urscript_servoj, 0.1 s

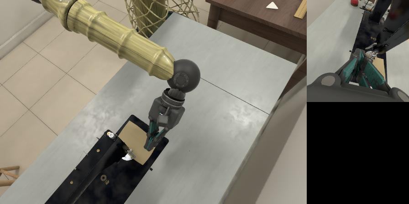R joints 138 81 27 93 50 84 106, 624 -888 856, 0 -71 -71, -100 -1 0, 0. Torso joints 553. Camera 768 -964 1450, -34 29 -90, 79 60 -11
servoj([2.4112, 1.4181, 0.4727, 1.6210, 0.8766, 1.4676, 1.8415])
rq_move(255)
set_torso([0.553])

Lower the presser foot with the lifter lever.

servoj([2.4202, 1.4231, 0.4775, 1.6263, 0.8872, 1.4742, 1.8345])
